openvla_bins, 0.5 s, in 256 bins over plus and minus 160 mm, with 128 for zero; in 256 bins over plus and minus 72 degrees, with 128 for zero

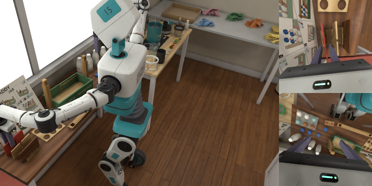R -271 -330 1716, -7 76 64, -29 60 -75, 128. L -703 271 1325, -6 77 64, 93 28 -24, 28. Base. Camera 1184, 6 -77 -64

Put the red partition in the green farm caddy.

128 128 128 128 128 128 255 128 130 130 128 128 128 1 128 128 128
